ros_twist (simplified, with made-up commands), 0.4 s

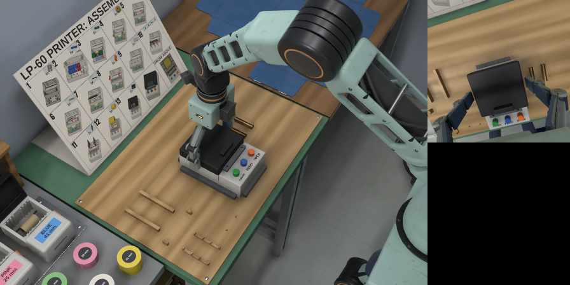R 541 -36 61, 0 0 -100, -2 -100 0, 128. Base. Camera 120 628 1093, 32 -52 -79, -85 -53 0

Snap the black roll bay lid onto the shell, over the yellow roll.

twist: {linear: {x: 0.000, y: 0.000, z: 0.043}, angular: {x: 0.00, y: 0.00, z: 0.00}}
gripper: {position: 0.128}
cmd_vel: {linear: {x: 0.000, y: 0.000}, angular: {z: 0.000}}
